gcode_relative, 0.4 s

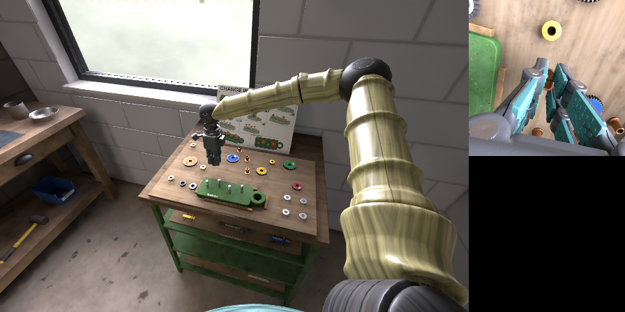R 771 -306 75, 0 0 -100, 70 -71 0, 10. Base. Head -29 40. Camera 125 -43 675, 67 -38 -64, -49 -87 0

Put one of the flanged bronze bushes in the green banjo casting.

G91 G1 X-54.4 Y-7.0 Z43.9 A0.0 B0.0 C0.0 S0.0
